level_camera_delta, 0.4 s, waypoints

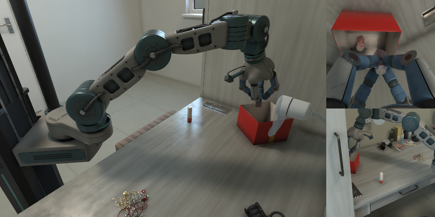R 333 337 668, 34 92 21, 45 -36 82, 15, tips 0 -17 157, 17 0 157, 0 18 157, -17 0 157. Camera 493, -2 49 87, 100 4 0

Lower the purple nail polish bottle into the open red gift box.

R518499501500500499485t500508496i489500495m501488494r512500495
